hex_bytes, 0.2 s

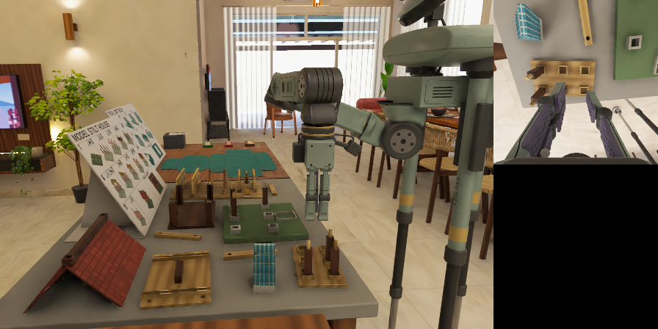R 135 265 688, 0 100 1, 3 -1 100, 31. Base. Camera 384, 0 24 97, 100 2 0

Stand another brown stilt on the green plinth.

71670A8378077EF825BD8800800800
